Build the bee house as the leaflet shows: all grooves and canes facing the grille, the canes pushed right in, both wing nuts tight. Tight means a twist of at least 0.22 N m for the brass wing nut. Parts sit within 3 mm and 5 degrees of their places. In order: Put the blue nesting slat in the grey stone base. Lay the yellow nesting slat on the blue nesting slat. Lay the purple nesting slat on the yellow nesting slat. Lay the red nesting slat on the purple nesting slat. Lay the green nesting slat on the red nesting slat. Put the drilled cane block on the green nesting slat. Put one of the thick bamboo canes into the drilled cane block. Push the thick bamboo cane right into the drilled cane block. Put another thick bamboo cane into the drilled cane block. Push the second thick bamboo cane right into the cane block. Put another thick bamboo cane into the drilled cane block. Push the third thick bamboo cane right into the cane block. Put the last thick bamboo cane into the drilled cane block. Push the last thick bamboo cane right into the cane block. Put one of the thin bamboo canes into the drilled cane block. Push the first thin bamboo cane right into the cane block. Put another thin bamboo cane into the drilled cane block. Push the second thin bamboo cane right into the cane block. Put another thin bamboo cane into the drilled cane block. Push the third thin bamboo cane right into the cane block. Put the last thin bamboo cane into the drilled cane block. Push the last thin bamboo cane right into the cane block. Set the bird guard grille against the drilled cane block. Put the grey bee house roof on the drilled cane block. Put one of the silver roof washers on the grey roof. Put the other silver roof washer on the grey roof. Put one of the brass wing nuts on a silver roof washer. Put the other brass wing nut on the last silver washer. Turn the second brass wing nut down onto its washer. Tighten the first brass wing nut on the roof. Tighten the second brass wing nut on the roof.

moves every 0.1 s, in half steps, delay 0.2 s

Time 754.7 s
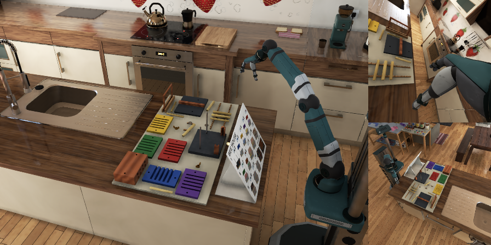C536 R589731681501600501444500583096t515488623i521606624m504606625e648727596

hold
R500498500
R500490500e500490500
R500480500e500478498
R500470500e500468498
R500464500e500462500
R500456502e497462504
R500448500e492468511
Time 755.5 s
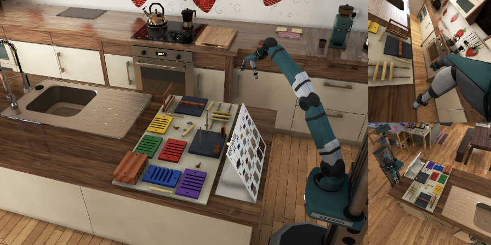C536 R589727681501600501444500583096t515488623i521606624m504606625e648723596

R500450500e492470511
R500456500e497464506
R500458500e500458500
R500458500e500456498
R500458500e500456500
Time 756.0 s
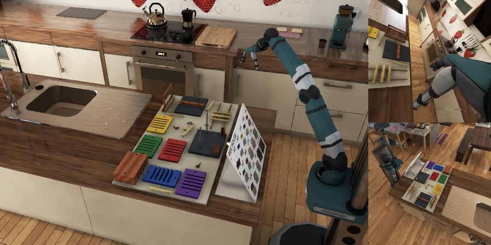C536 R589714681501600501444500583096t515488623i521606624m504606625e647714598

R500456500e500460502
R500460500e500458498
R500458500e500460502
R500458500e500458500
R500458500e500458500
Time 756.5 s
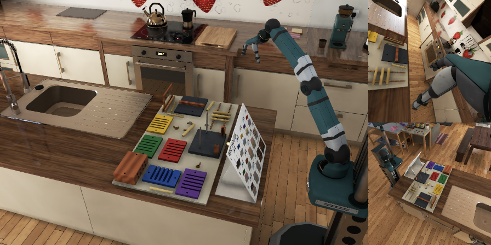C536 R589703681501600501444500583096t515488623i521606624m504606625e647702598

R500460500e500458498
R500458500e500460502
R500456500e500460502
R500460500e503454496
R500458500e500456498
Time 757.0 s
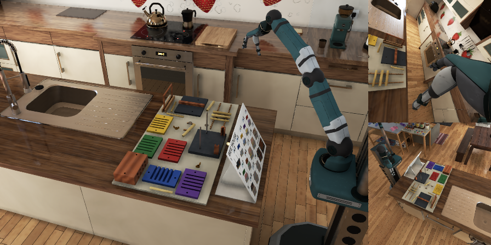C536 R589691681501600501444500583096t515488623i521606624m504606625e647691598

R500458500e500456498
R500460500e500456498
R500460500e500458498
R500458500e500460500
R500458500e500460502
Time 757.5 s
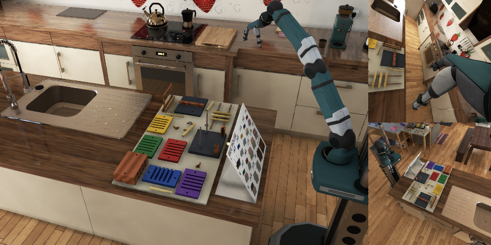C536 R589680681501600500444500583096t515488623i521606624m504606625e647679598

R500460500e500458498
R500466500e505450491
R500476500e510450485
R500486500e505470491
hold
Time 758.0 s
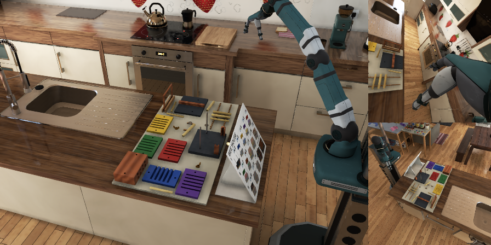C536 R589670681501600500444500583096t515488623i521606624m504606625e647668597

hold
hold
hold
R500502488500496498500
R498508473501492496500
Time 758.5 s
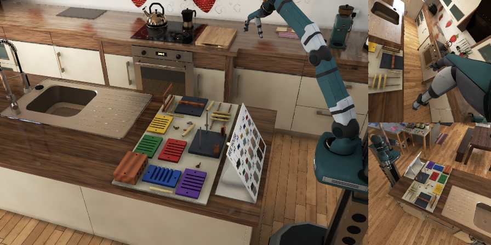C536 R588668681501600500444500583096t515488623i521606624m504606625e648664596

R495516449503484492500
R492522426503476490500
R490528410504470486500
R489534402504466486500
R487536399504464486500
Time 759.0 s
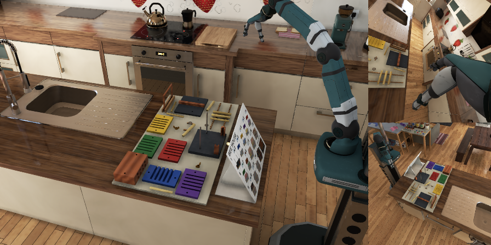C536 R588672671506600502435502576096t515488623i521606624m504606625e653656585

R488534397504462486500
R486534395506462487500
R486534395506460487500
R486536395504460486500
R486536395504458486500
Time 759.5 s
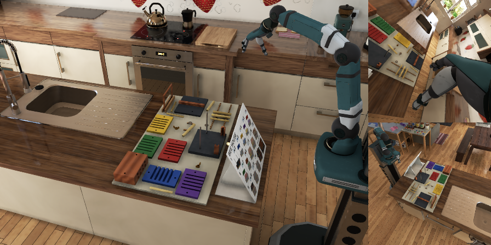C536 R586680648516598511416507554096t515488623i521606624m504606625e664648566

R484536395506458487500
R486534393506456489500
R486534391506454489500
R486536391506454489500
R486536391508452489500
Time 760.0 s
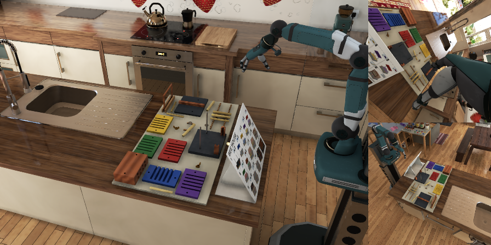C536 R583691619520594526403517514096t515488623i521606624m504606625e674646555

R486536391507452491500
R486534391507450491500
R488534391507450491500
R488536391507450491500
R488534391507450493500
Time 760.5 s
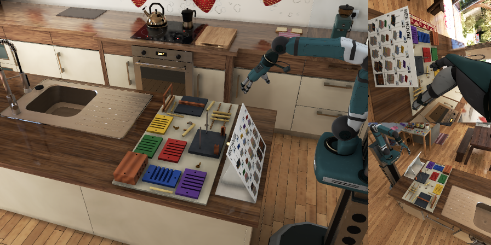C536 R581700592514590541408527473096t515488623i521606624m504606625e682646551

R491532400507454493500
R492528412507460495500
R493520434504470497500
R496512457502482498500
R497504475500492498500
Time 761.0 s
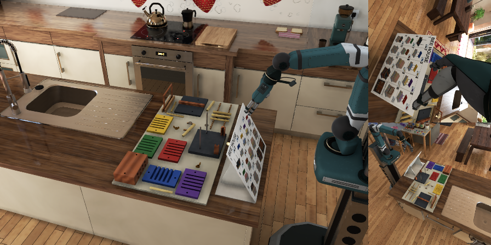C536 R578709568499586552430536439096t515488623i521606624m504606625e684646552

hold
hold
hold
hold
hold
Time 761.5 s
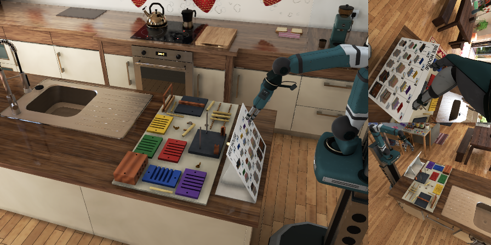C536 R578711562496585552436538433096t515488623i521606624m504606625e684646552

R488500496500500502500t500511501i500489501m500488500
R473502494499502504500
R449504489497504506500t500513501i500488500m500488500
R425504484497504510500t500504500i500499500m500499500
R410504480494504511500t500514501i500492501m500496500
R402506479494506513500t500504500i500497500m500498500
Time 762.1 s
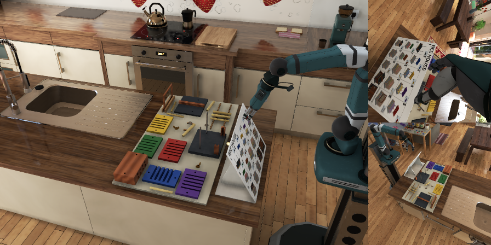C536 R572711561495586551434536434079t515500624i521593625m504594625e679646552

R398506478494506513500t500513500i500490500m500494500
R396506478494506513500t500501500i500500499m500498500
R396506476492508515500t500495500i500503500
R396504476492508515500
R396504476492506513500t500494499i500502500
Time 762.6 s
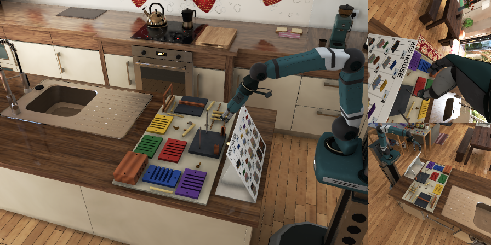C536 R548712556489587548428526436061t515511625i521585626m504590625e658648552

R396506478492506513500
R396506478492508515500
R396504476492508515500
R398504476492506515500
R398506478490506515500
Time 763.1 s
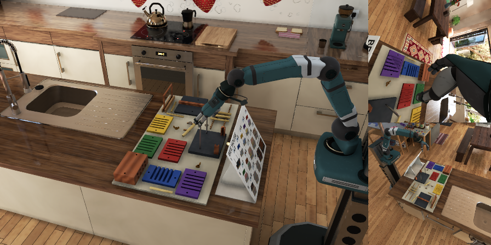C536 R517714549482589542421512440071t515504624i521590626m504590625e636656551

R404506481490508513500
R418504483492506511500
R439502486495504509500
R463500491497502508500
R482498496
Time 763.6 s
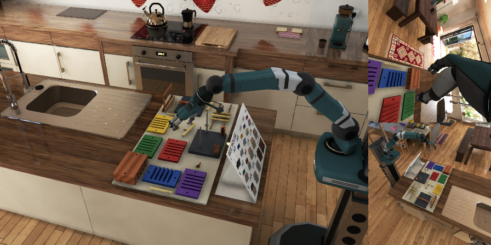C536 R494715544476590536416500445071t515503624i521590625m504590625e615673549

hold
R500500500
hold
hold
B500500495
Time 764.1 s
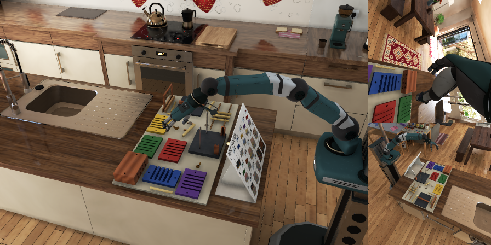C536 R486715542473590535416496446071t515503624i521590625m504590625e611677548

B500500487
B500500477
R499500504 B500500467
B500500458
B500500450
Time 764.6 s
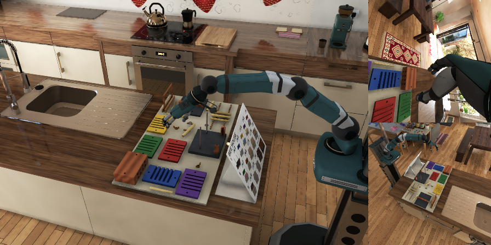C536 R486715547474590536415496448071t515503624i521590625m504590625e611677551

R502500502 B500500443
B500500436
B500500430
R500500502 B500500426
B500500422
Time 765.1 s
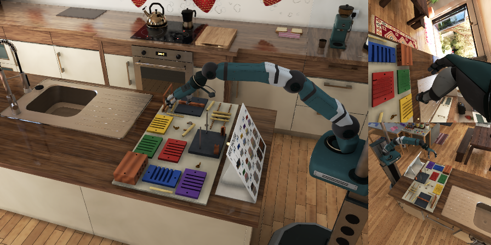C536 R491716589482590540406496467071t515503624i521590625m504590625e614677567

B500500420
B500500418
R502498500 B500500418
B500500418
B500500420
